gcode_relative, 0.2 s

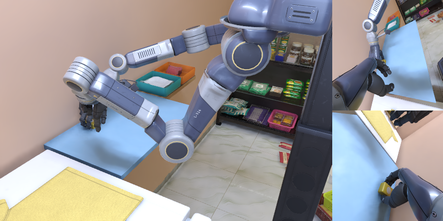R 617 134 17, 26 6 -97, 0 100 6, 30, tips 15 23 124, 24 68 126, 6 69 125, -10 40 65, -21 39 59. L 468 271 124, 2 -3 -100, -50 87 -4, 27, tips 15 -26 124, 24 -68 125, 6 -68 125, -10 -41 66, -22 -40 59. Base. Camera -88 935 615, 40 -79 -46, -88 -47 5

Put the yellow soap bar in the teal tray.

T1 G91 G1 X-0.2 Y-0.3 Z1.5 A0.0 B0.0 C0.0 S14.4
T1 M100 (thumb) 0.8 5.1 -1.3
T1 M100 (index) -0.1 -2.5 -1.2
T1 M100 (middle) 0.0 -1.7 -0.5
T1 M100 (ring) 0.0 0.0 -1.3
T1 M100 (little) 0.9 0.0 -1.4
T2 G91 G1 X0.0 Y0.0 Z0.0 A0.0 B0.0 C0.0 S27.0
